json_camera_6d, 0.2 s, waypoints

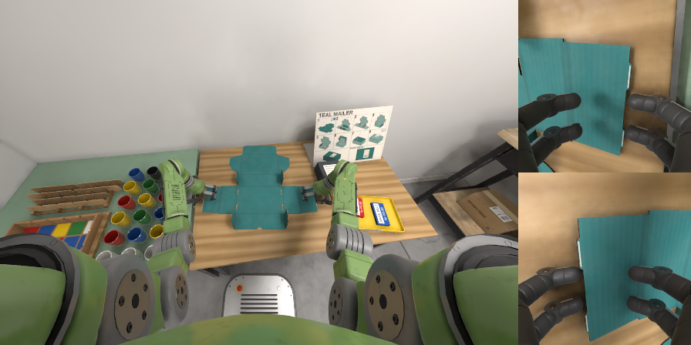R 259 133 875, -32 55 77, -95 -19 -26, 47, tips 19 -31 131, 18 31 131, -18 31 131, -18 -32 130. L -257 127 867, 33 55 77, -95 19 26, 46, tips 19 31 131, 18 -32 131, -18 -32 131, -18 31 130. Base. Head 0 54. Camera 800, 0 -58 -81
{"right": {"position": [0.259, 0.133, 0.875], "rotation": [0.000, 0.814, -0.581, -0.947, -0.187, -0.262], "gripper": 0.047, "thumb": [0.019, -0.031, 0.131], "index": [0.018, 0.031, 0.131], "middle": [-0.018, 0.031, 0.131], "ring": [-0.018, -0.032, 0.130]}, "left": {"position": [-0.257, 0.127, 0.867], "rotation": [0.002, 0.813, -0.583, -0.945, 0.191, 0.264], "gripper": 0.046, "thumb": [0.019, 0.031, 0.131], "index": [0.018, -0.032, 0.131], "middle": [-0.018, -0.032, 0.131], "ring": [-0.018, 0.031, 0.130]}, "base": [0.000, 0.000, 0.000], "head": [0.002, 0.949]}

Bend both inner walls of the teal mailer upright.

{"right": {"position": [0.262, 0.129, 0.872], "rotation": [0.000, 0.814, -0.581, -0.946, -0.188, -0.264], "gripper": 0.047, "thumb": [0.019, -0.031, 0.131], "index": [0.018, 0.032, 0.131], "middle": [-0.018, 0.032, 0.131], "ring": [-0.018, -0.032, 0.131]}, "left": {"position": [-0.256, 0.132, 0.875], "rotation": [0.005, 0.813, -0.582, -0.946, 0.193, 0.262], "gripper": 0.046, "thumb": [0.019, 0.031, 0.131], "index": [0.018, -0.032, 0.131], "middle": [-0.018, -0.032, 0.131], "ring": [-0.018, 0.031, 0.130]}, "base": [0.000, 0.000, 0.000], "head": [0.002, 0.949]}
